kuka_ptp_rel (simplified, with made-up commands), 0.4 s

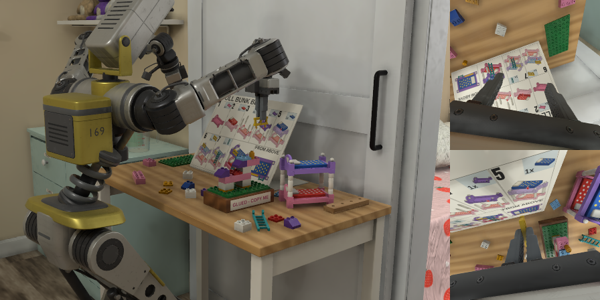R joints 121 29 -111 80 -63 91 55, 498 -157 232, 0 0 -100, -16 -99 0, 7. L joints 127 40 -99 119 -83 84 -142, 417 119 264, 43 -1 -90, 58 77 27, 74. Torso joints 305. Base. Camera -842 -1242 498, 72 66 -21, 68 -73 1

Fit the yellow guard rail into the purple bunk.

R: PTP_REL {A1 0.06, A2 0.24, A3 -0.02, A4 0.22, A5 -0.04, A6 0.03, A7 -0.03}
R: GRIP(0.0)
L: PTP_REL {A1 -0.05, A2 -0.11, A3 0.01, A4 -0.06, A5 -0.02, A6 -0.03, A7 0.06}
SET_base({forward -1.1, left 0.0, turn_left -7.66})
